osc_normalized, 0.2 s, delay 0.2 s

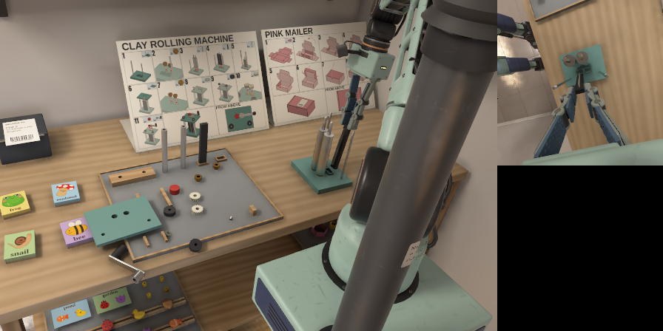R 457 -311 170, -7 18 -98, 100 -2 -8, 19. Base. Camera -280 430 698, 70 -43 -57, -47 -88 9

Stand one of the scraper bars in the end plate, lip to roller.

[0.000, 0.020, -0.004, 0.000, 0.000, 0.000, 1.00, 0.000, 0.000, 0.000]
